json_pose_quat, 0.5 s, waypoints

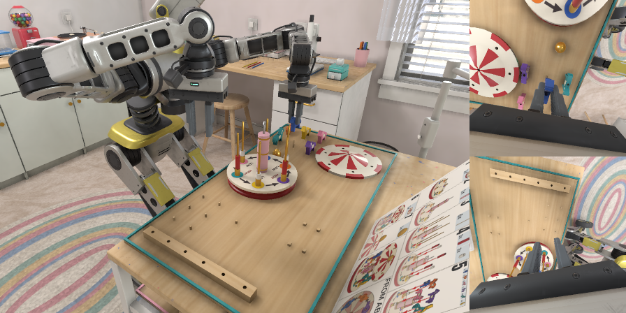R 385 -270 240, 0 0 -100, -93 -38 0, 26. L 414 167 117, 0 0 -100, -100 2 0, 13. Base. Camera 793 -739 527, -49 72 -50, 83 56 0
{"right": {"position": [0.385, -0.270, 0.240], "rotation": [0.002, 0.830, -0.557, 0.000], "gripper": 0.026}, "left": {"position": [0.414, 0.167, 0.117], "rotation": [0.002, -0.699, 0.715, -0.001], "gripper": 0.013}, "base": [0.000, 0.000, 0.000]}

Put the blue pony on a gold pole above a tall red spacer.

{"right": {"position": [0.385, -0.269, 0.241]}, "left": {"position": [0.407, 0.125, 0.181], "rotation": [0.002, -0.587, 0.810, 0.001], "gripper": 0.009}}
